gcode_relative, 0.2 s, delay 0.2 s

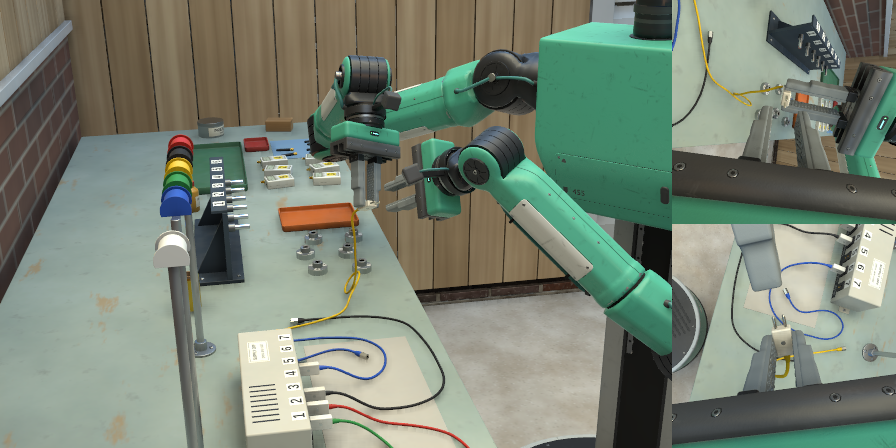R 430 -308 223, 41 31 -86, 90 -29 32, 17. L 441 -243 246, -11 -87 -48, -41 -40 82, 22. Camera 1476 521 700, -71 -61 -36, -64 77 -3

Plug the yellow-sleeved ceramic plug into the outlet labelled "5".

T1 G91 G1 X0.0 Y0.0 Z0.0 A0.0 B0.0 C0.0 S0.0
